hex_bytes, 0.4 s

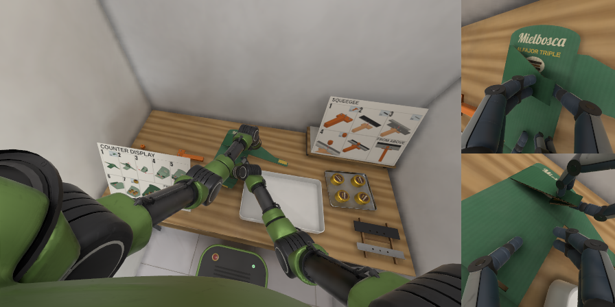R 37 890 497, 8 67 74, 87 -40 27, 48, tips 0 -34 146, 12 32 147, -12 32 147. L 73 865 600, -30 83 47, 89 42 -19, 20, tips 0 24 145, 12 -11 146, -12 -15 146. Base. Head 12 58. Camera 922, 0 85 53, 100 0 0

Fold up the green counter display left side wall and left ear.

8017FE7FF80080080084D8008008008008008008008008009193F66A144C80A804D9C8008087F68008027FC8007F3800800800800800800
